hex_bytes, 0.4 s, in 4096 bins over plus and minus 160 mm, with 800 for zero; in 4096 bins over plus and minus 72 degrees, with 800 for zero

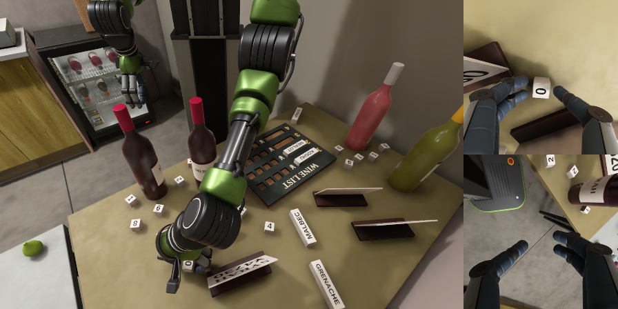R -305 374 609, -1 95 -32, 0 -32 -95, 37, tips 0 -28 146, 12 26 146, -12 26 146. L -107 543 170, 0 100 0, -100 0 9, 37, tips 0 27 145, 12 -27 147, -12 -26 147. Base. Camera 1389, 0 72 70, 100 1 0

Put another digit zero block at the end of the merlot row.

800800800800800800B3C8008008008008008008008008007FD80081A800800800CE780079D800800863800800863800800800800
